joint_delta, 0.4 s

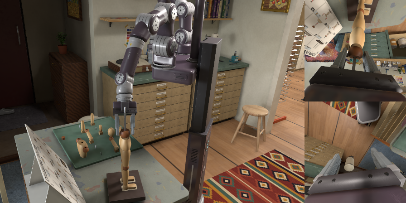R joints 20 4 34 122 0 19 -20, 305 -277 359, 0 0 -100, 0 100 0, 94. L joints 81 4 89 57 -92 23 126, 47 639 288, -30 53 -79, -87 -50 -1, 49. Torso joints 979. Base. Camera -376 1427 799, 34 -86 -39, -92 -38 4

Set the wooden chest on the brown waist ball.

R500500500500500500501500 L438432534553534533533500 B500500500
